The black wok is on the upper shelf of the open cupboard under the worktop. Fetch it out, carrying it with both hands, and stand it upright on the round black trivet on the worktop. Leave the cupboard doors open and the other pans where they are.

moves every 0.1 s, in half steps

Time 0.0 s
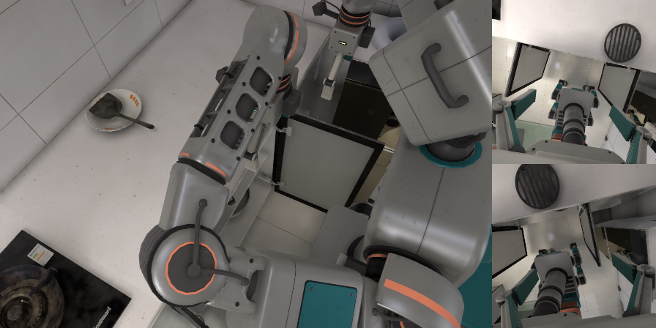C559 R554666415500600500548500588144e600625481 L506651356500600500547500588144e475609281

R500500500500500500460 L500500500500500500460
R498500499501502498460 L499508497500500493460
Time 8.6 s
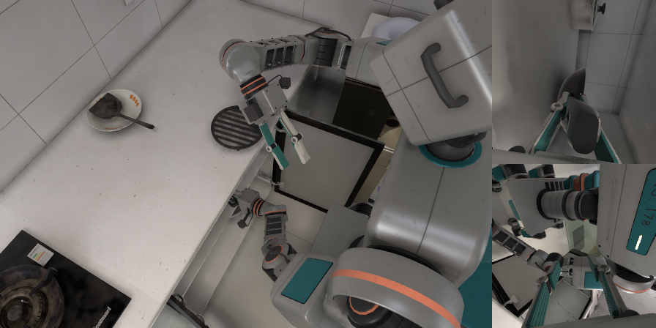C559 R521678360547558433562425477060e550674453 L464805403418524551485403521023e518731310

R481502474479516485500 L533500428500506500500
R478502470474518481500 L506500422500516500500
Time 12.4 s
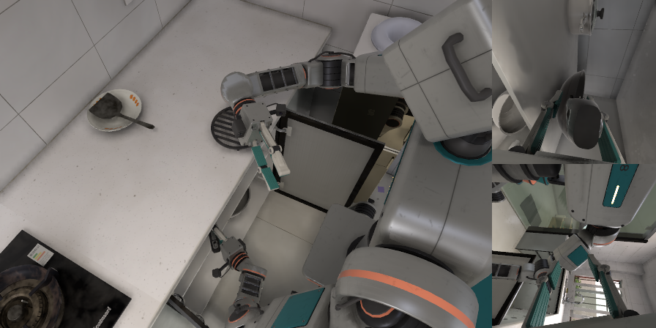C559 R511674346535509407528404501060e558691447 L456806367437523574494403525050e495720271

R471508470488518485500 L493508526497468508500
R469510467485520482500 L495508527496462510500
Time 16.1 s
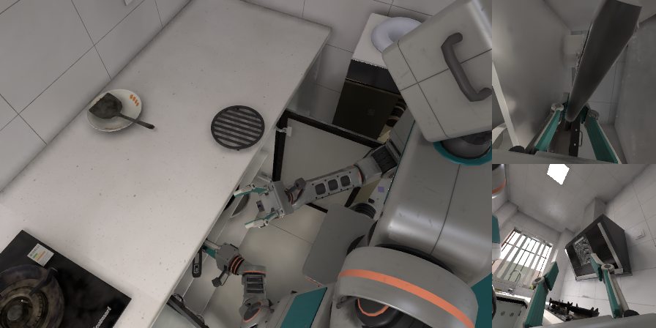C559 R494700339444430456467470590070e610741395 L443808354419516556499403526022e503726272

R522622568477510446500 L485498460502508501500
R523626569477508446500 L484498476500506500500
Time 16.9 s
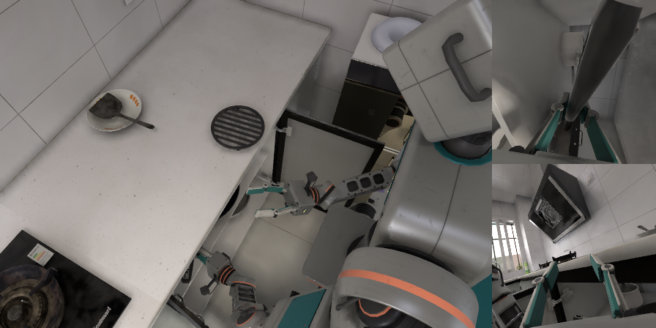C559 R500738361409466476471512595070e640741395 L437808351425516564501404526022e499723271

R490608592476518459500 L480498521502512501500
R480602601476520462500 L481498519500512500500
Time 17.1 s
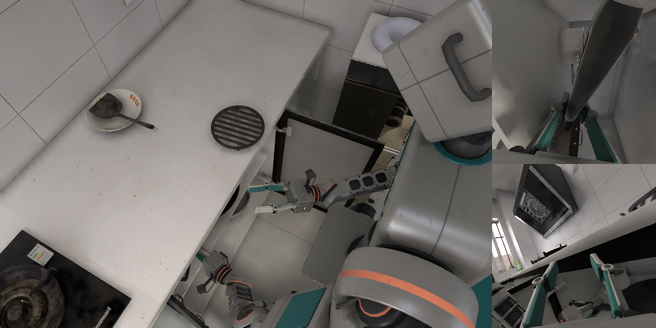C559 R500747368405475483477521595070e642740394 L436808353427516566502403526022e499723272

R473596605479522466500 L483498516500510500500
R468590609481524467500 L483498516500510500500
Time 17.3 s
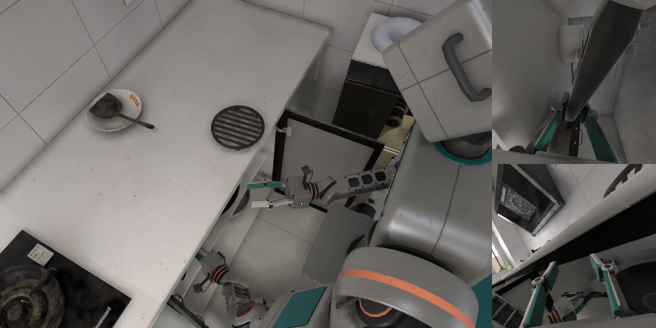C559 R498755376402483489484529594070e642740393 L434808354429516568503404526022e498723274

R464582612483524471500 L485498512502510501500
R462578615482526472500 L486498510502508501500
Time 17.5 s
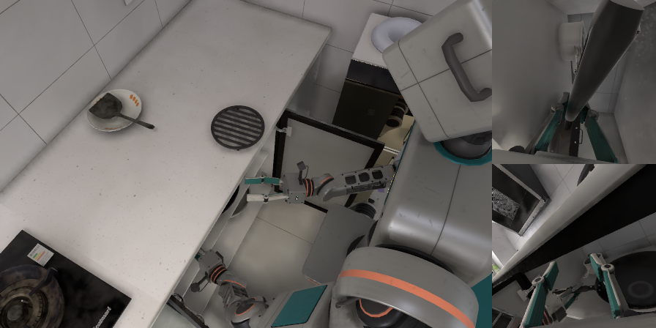C559 R495762384401491496493534594070e640741393 L433808355431516570504404526022e498723275

R460572618481526477500 L488498504502508501500
R459570620480528478500 L489498498
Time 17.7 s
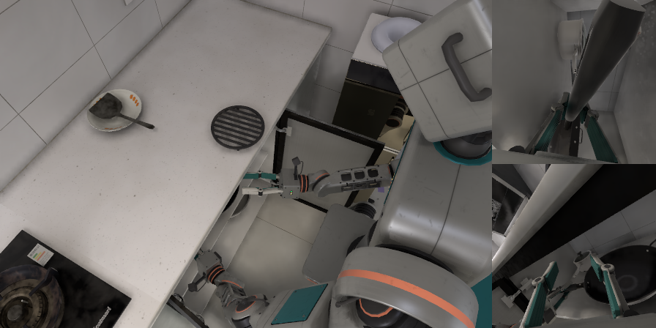C559 R491767393400497503501539592070e636741392 L432808355432516572504403526022e498723276

R459566620482528480500
R459566620481528481500
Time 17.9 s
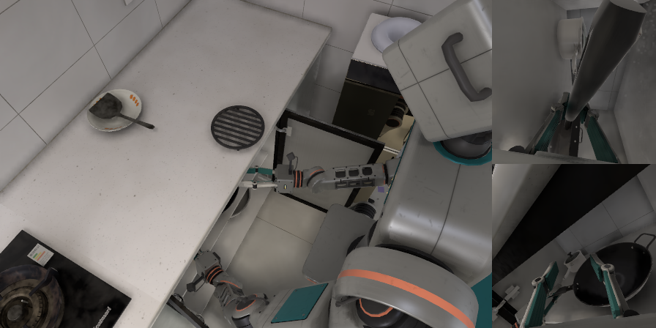C559 R488773403401503510510543590070e632742391 L431808355433516572505403526022e498723277

R462560611482526484500
R466554601482522487500
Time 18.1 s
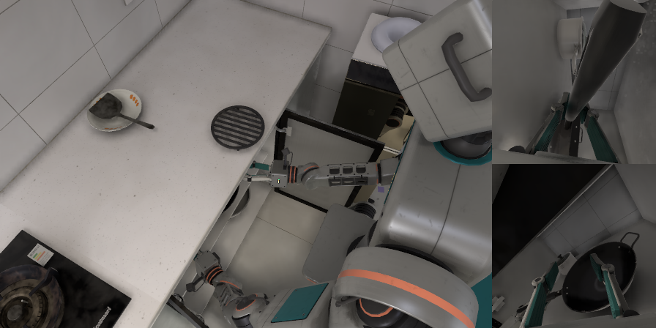C559 R484778412402508517518547586070e627742391 L431808355433516573505403526022e498723277

R473544582486518489500
R480536567489516491500
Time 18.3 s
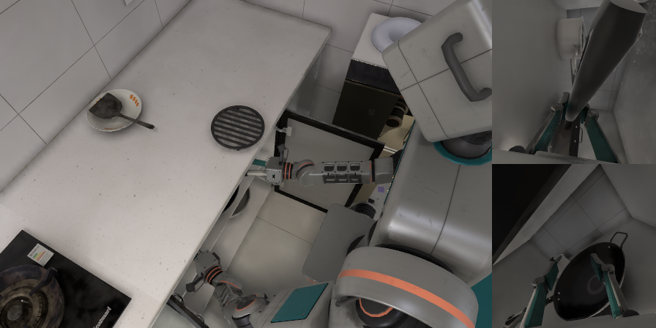C559 R482782419403512521524550583070e622742392 L431808355433516573505403526022e498723277

R487524544491512495500 L499498497500500500500
R492514524
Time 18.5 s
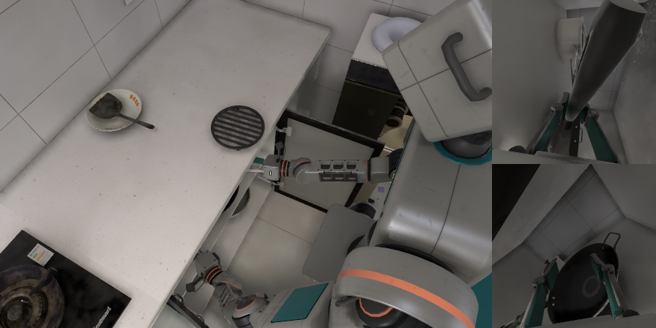C559 R480784423404514524528552581070e619742392 L431808355433516573505403526022e498723277

hold
hold
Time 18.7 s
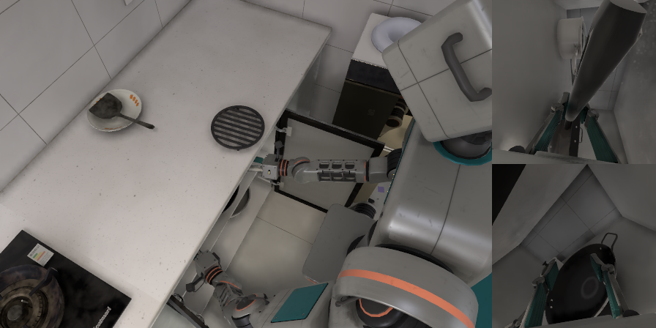C559 R480785425404515525529552580070e619742391 L431808355433516573505403526022e498723277

hold
hold
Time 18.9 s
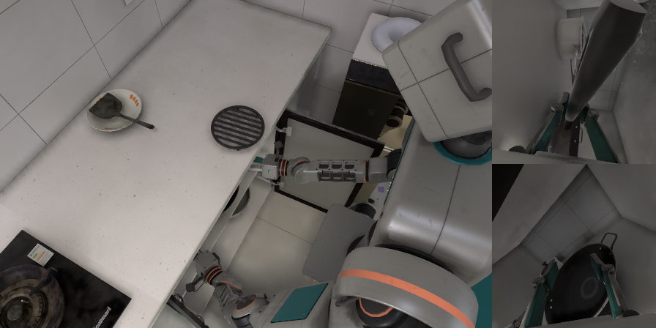C559 R480785425404515526529552580070e618742391 L431808355433516573505403526022e498723277

Le494496506
hold
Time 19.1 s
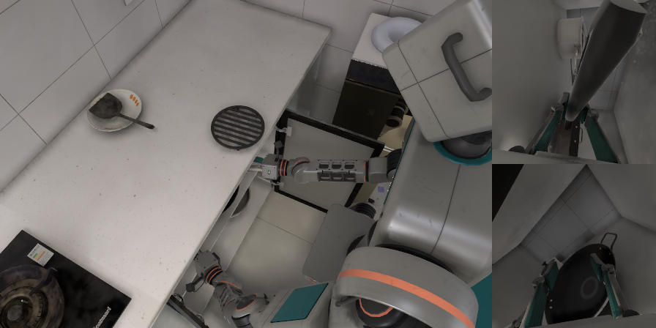C559 R480785425404515526530552580070e618742391 L431808355433516573505403526022e498722277

Le491490515
hold
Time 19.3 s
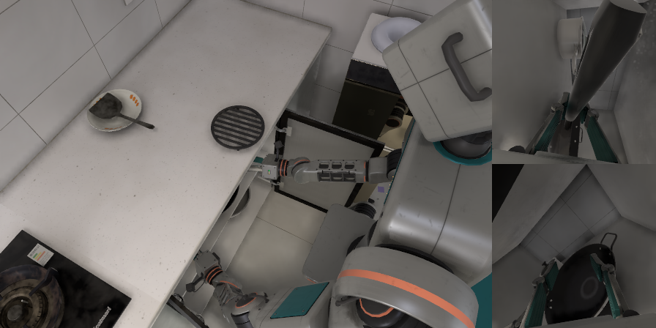C559 R480785425404515526530552580070e618742391 L431808355433516573505403526022e498722278

L499498497e491492515
hold
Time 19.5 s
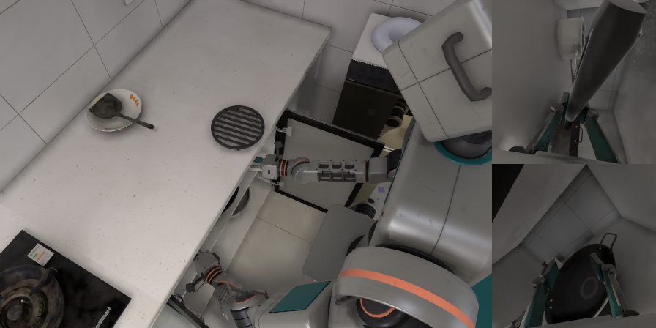C559 R480785425404515526530552580070e618742391 L431808355433516573505403526022e497721279

hold
hold
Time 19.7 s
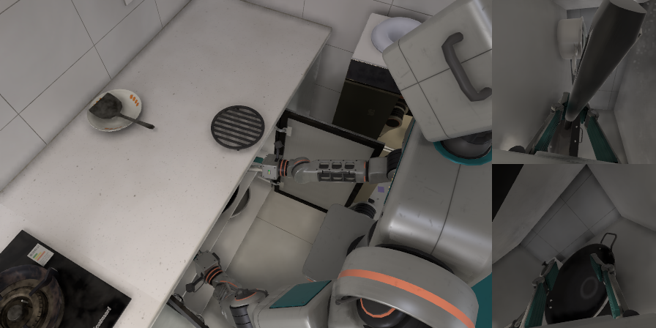C559 R480785425404515526530552580070e618742391 L431808355433516573505403526022e497721280

hold
hold
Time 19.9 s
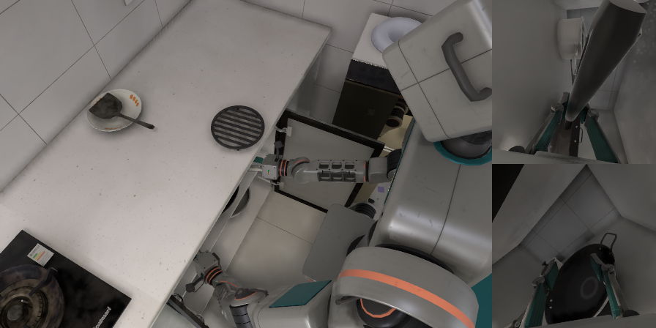C559 R480785425404515526530552580070e618742391 L431808355433516573505403526022e497721280

R494500517501506503530
R485506535502510504500
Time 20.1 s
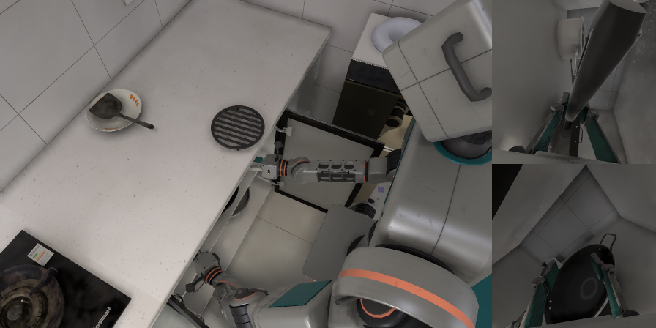C559 R480785426405514527530552580076e618742391 L431808355433516573505403526022e497721280

R471522550498512503500
R458538556496512500500
